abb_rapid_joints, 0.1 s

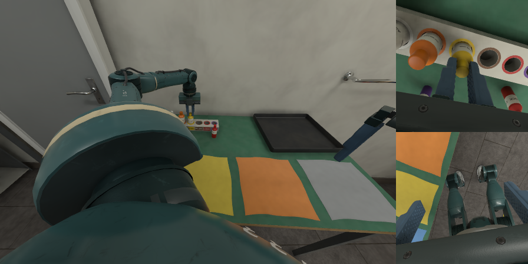R joints 118 13 -84 97 -61 98 -93, 352 15 349, 0 0 -100, 0 -100 0, 110. L joints 56 88 -65 70 92 -81 42, 351 652 100, 0 0 -100, 87 -49 0, 17. Torso joints 386. Base. Head 60 41. Camera 71 73 521, 37 65 -66, 87 -50 0
T_ROB_R: MoveAbsJ [118.1,13.1,-84.4,96.7,-61.2,97.8,-92.9], vmax, fine, tool0;
T_ROB_R: g_MoveTo 110.0;
T_ROB_L: MoveAbsJ [56.4,88.4,-65.3,70.3,92.0,-81.5,41.9], vmax, fine, tool0;
T_ROB_L: g_MoveTo 16.5;
Set_torso [385.5];
Set_base [0.0,0.0,0.0];
Set_head [60.3,41.2];

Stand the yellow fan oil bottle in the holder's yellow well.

T_ROB_L: g_MoveTo 29.5;
Set_base [0.1,-0.1,0.0];
Set_head [60.1,41.2];
